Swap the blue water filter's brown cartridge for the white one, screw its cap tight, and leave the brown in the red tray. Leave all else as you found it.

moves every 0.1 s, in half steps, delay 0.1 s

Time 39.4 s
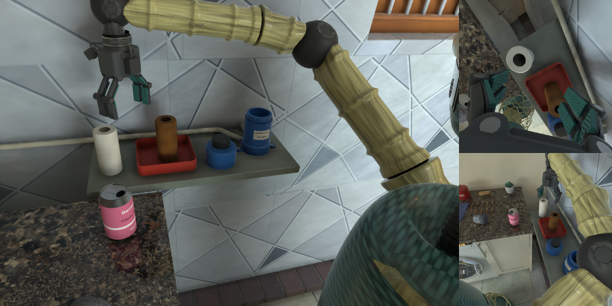C532 R437582426501600500550500587099e554544448

R456506475
R480506491
R496502498499500502503
R500500500499500502503
R500500500
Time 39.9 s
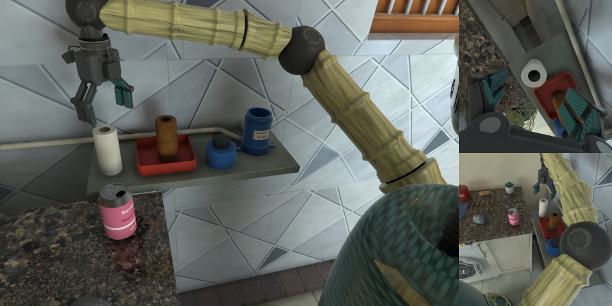C532 R431583423500600500550500586102e548546444

hold
hold
hold
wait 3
R491518500501500498485
R482538500501500498474
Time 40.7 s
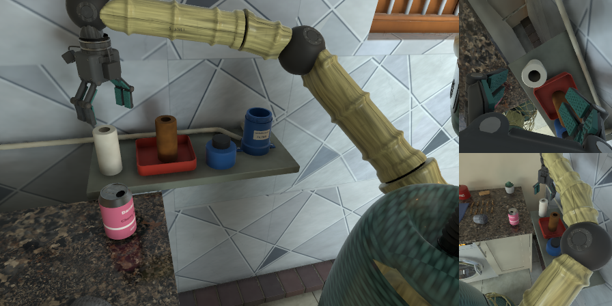C532 R431584423500600500550500586099e547546444

R480556500
R487560500500500500493
R493550501
R497538501
R500520500
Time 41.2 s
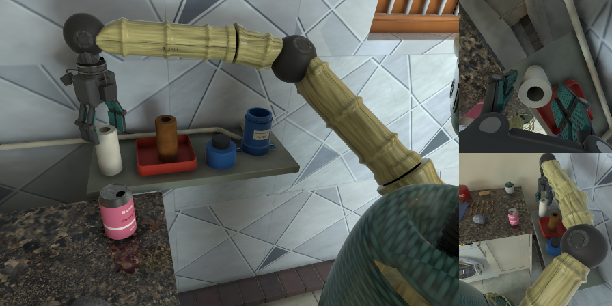C532 R427598423501600500550499586074e544552446

hold
R501498498
R499500497500500500460
R498500499500500500460
R500500500500500500460
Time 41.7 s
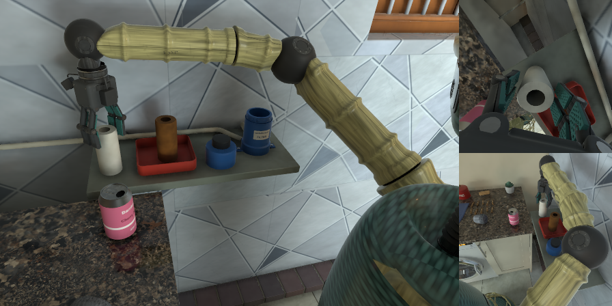C532 R427599423501600500550500586054e544553446

R501500498500500500490
R500498500500500500490
R500498500500500500490
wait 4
R500472500
R500442500
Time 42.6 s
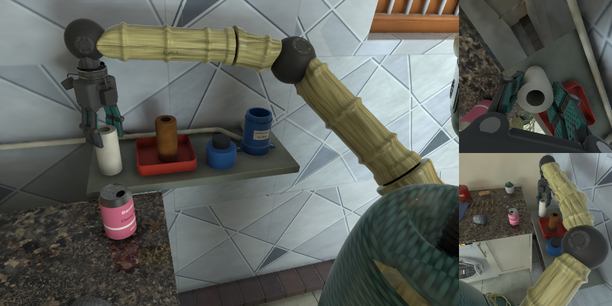C532 R427598423501600500550499586054e544552446

R501416498e501468470
R501404498
R500394500
R502396501
R517402506
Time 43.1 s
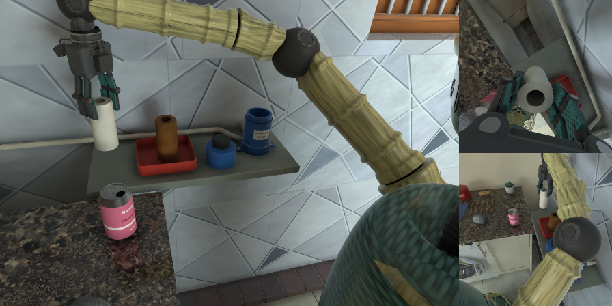C532 R427577423501600500550500586054e543546438

R536416512
R565446526
R586478533e587466560
R598496537
R600498536
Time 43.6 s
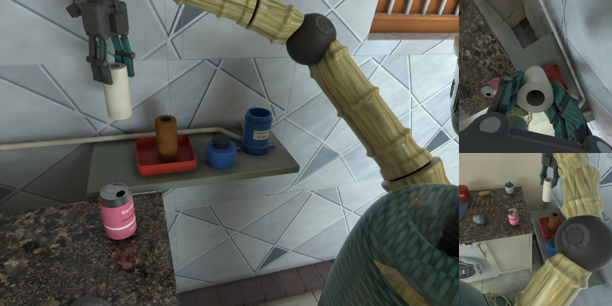C532 R443559429500600501550499586054e560536445

R599500538
R599500539
R599500538
R598500535
R598500535e597498543
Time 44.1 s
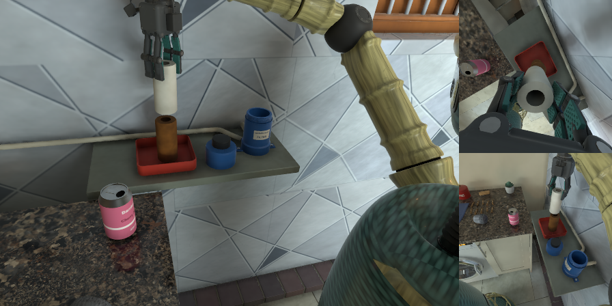C532 R470559439500600501550500586054e586534461

R598500537e599500539
R599500538
R598500537
R598500537
R598500537
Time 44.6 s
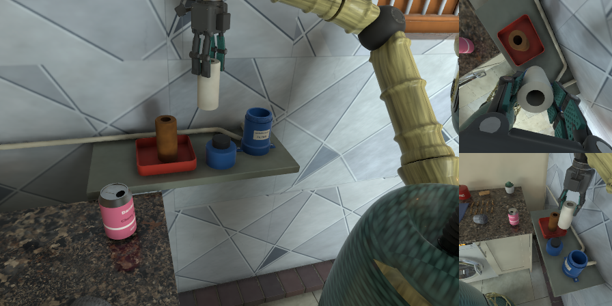C532 R497559449500600501550500586054e612536472

R598500535
R598502535
R598504537
R590510533
R561526522
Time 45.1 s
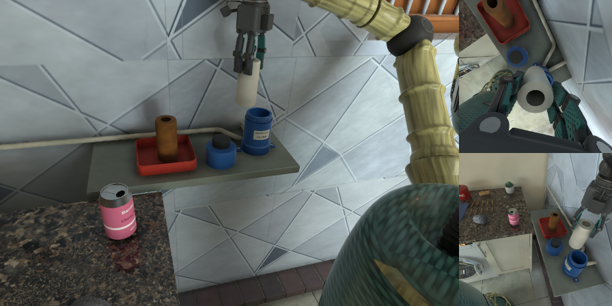C532 R523559459500600500550500586054e637543478

R526538510500500500500
R504528502
hold
hold
hold
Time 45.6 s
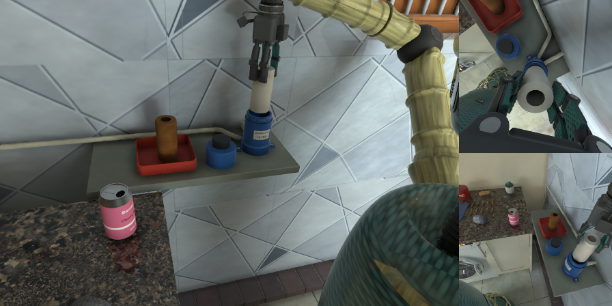C532 R529565461500600500550500586054e641546480

hold
R500512500
R502526501
R502542501
R500552500498500499500
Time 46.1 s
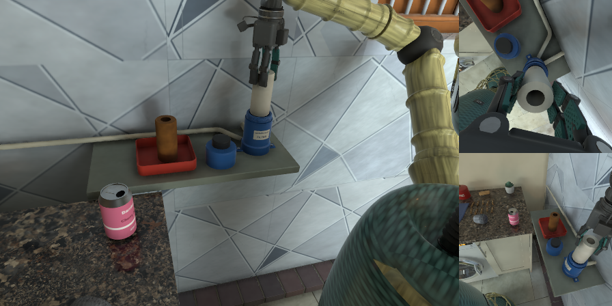C532 R529569461500600501550500586054e642547480

R499568497
R498578499
R500566500
R501546498
R501534498
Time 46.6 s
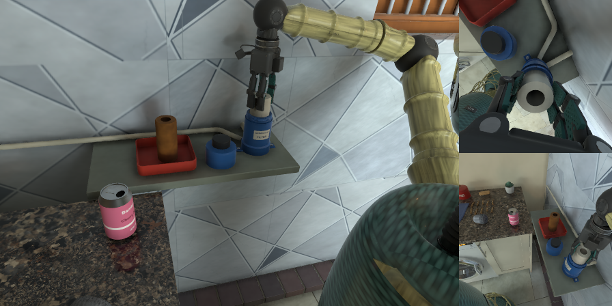C532 R529588461500600500550500586054e644554485

R498528499
R500516500
hold
hold
R500500500500500500500
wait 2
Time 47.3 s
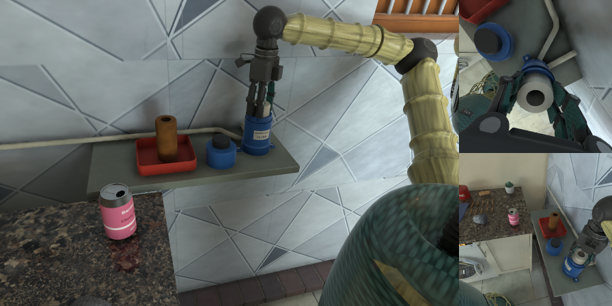C532 R529591461500600500550500586054e645556486

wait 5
R500500500500500500522
hold
hold
hold
R499498497500500500504
R499484497
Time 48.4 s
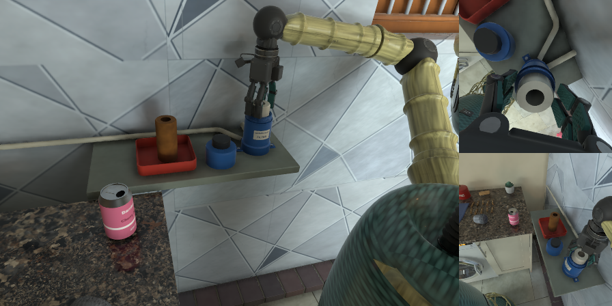C532 R529592461500600500550500586078e645556486

R499460497500500500504
R488440488
R472430474501498498500
R450448457501496498500
R430474441500494500500
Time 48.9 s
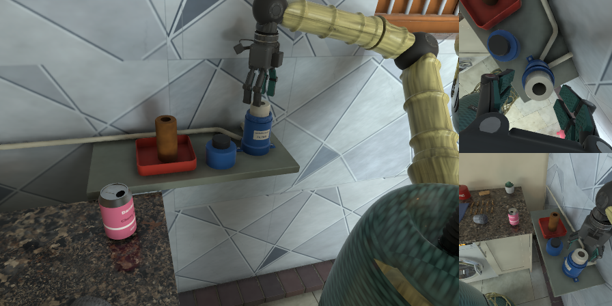C532 R525578457500600500549500587084e637548482

R422502435500494500500
R422518435500494500504
R433540445500494500500
R452568460499494502503
R473576477499496502500
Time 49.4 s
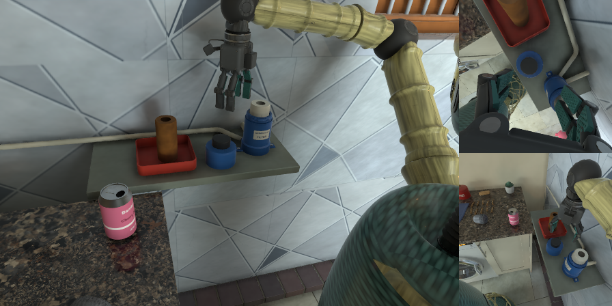C532 R506583441501600500544499590089e618544479

R491564491
R499538497
hold
R500502500
hold
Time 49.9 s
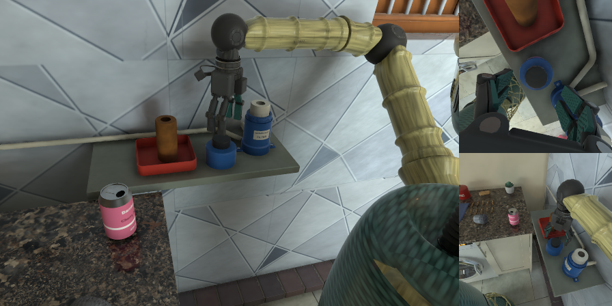C532 R504594440500600500543500590090e616547481

hold
hold
R497516501500500500491
R492534503500500500483
R491546505
R494550504500500500494
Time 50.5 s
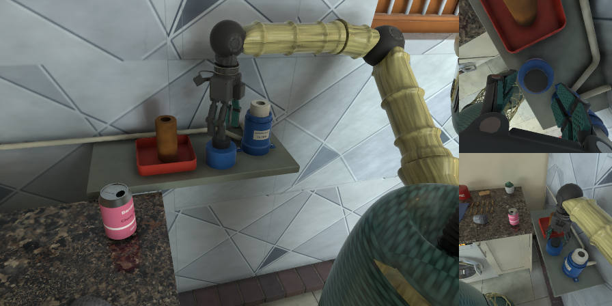C532 R502601440500600500543500590073e615549482

R497542501
R498532499
R498516499
hold
hold
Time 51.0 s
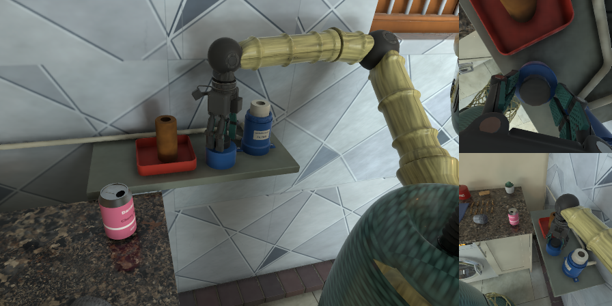C532 R502608440500600500543500590069e614552484

R501500498500500500460
R501500498500500500460
R500498500500500500460
R500498500500500500460
R500500500500500500490
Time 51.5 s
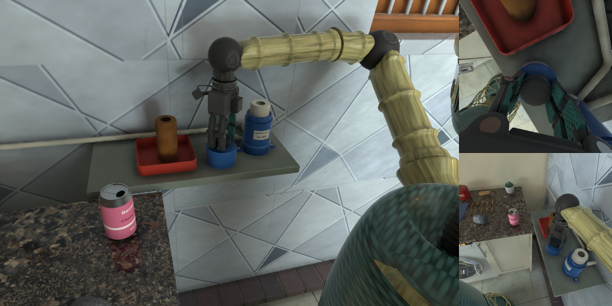C532 R502608440500600500543500590051e614552484

R500500500500500500490
R500500500500500500490
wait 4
R499472497
R499442497
R499416497
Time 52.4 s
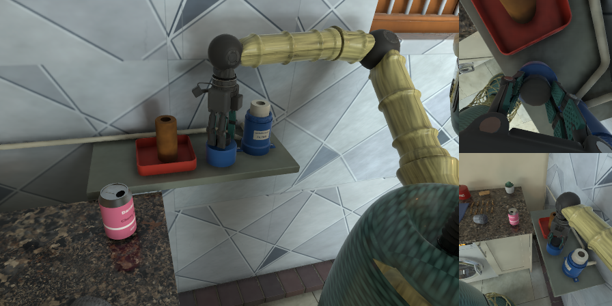C532 R502602440500600499543500590051e615550482

R500404500
R500398500
R500394500
R500396500
R504400502
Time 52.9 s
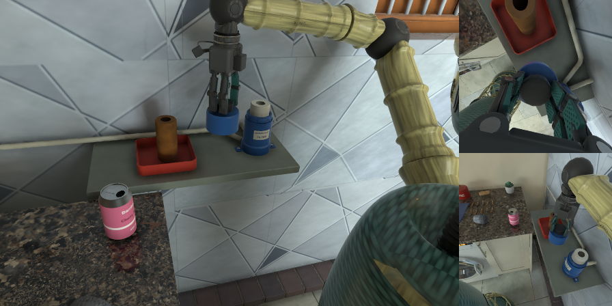C532 R502574441500600499543501590051e615541476

R521412516
R546430535
R567460551
R579486559
R582500560
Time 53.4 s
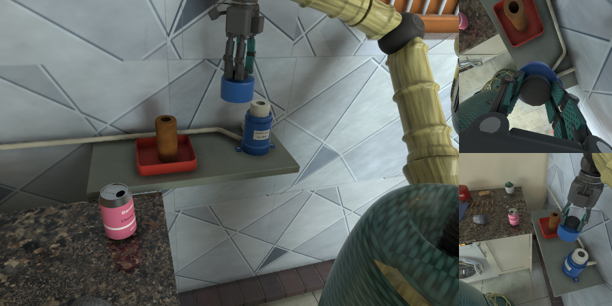C532 R516559451500600500543501590051e627540476

R579508559
R559532543
R535556525
R515562511
R504552502
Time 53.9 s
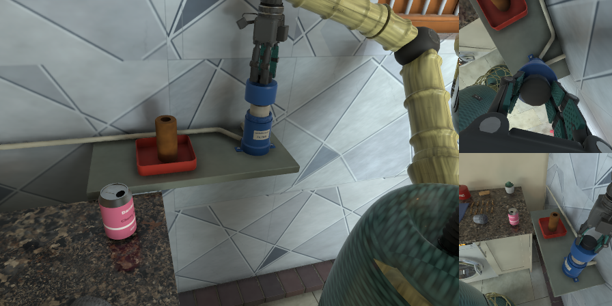C532 R529569461500600500543500590051e641549482

R501528498
hold
hold
R498498499
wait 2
R496498498
hold
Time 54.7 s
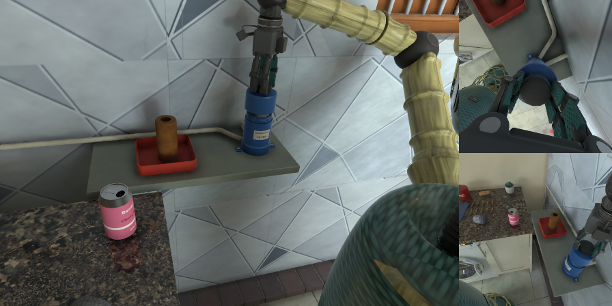C532 R529573461500600500543500590051e642550483

hold
hold
R503510499
R503522499502498501500
R501526498
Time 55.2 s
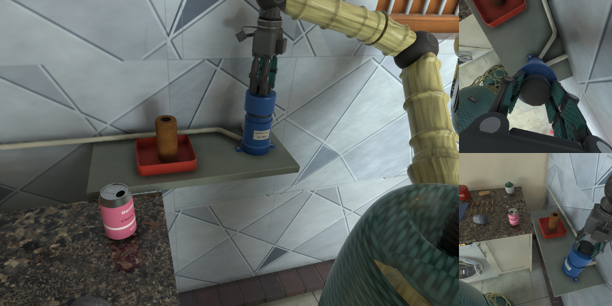C532 R529575461500600500543500590051e642551483

R499522497500500500500
R498512499
hold
hold
R499504497500526500500
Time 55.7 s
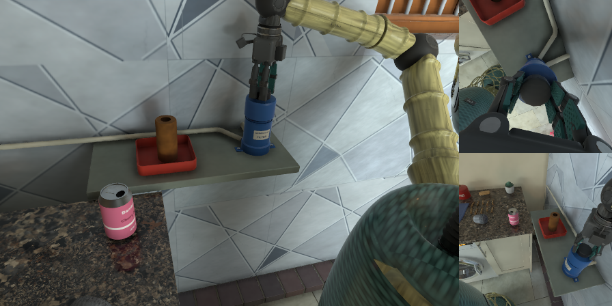C532 R529578461500600500543500590051e643552484

R499504497500558500500
R499504497500584500500
R499504497500602500500
R499504497500610500500
R499504497500612500500
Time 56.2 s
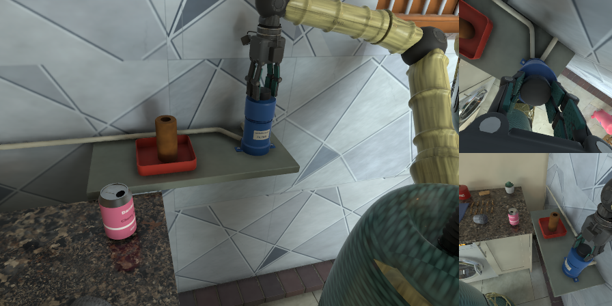C532 R529578461500600500594500534051e645545479

R499504497500612500500
R499504497500610500500
R499504497500612500500
R499504497500612500500e509452458
R499502497501610498500
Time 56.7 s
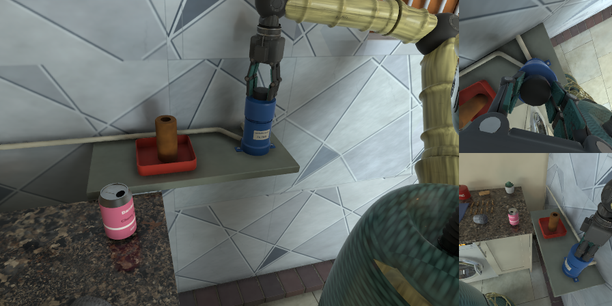C532 R529578461500600500577500436051e648534470

R499502497501612498500
R499502497501612498500
R499502497500610500500
R499502497501610498500
R499502497501612498500
